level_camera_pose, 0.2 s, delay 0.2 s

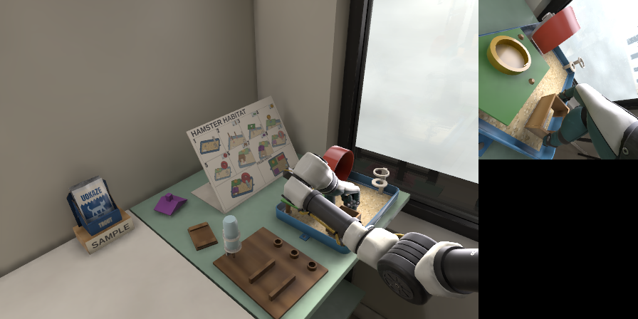R 257 620 716, 22 95 -21, 71 -1 71, 79, tips 15 -1 125, 23 96 127, 6 90 125, -10 43 56, -22 42 51. Base. Camera 689, -4 50 87, 100 7 0
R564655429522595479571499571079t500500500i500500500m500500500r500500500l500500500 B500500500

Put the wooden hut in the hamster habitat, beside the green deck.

R564656430521595479571500571064t499510501i500501500m500490499l501499501
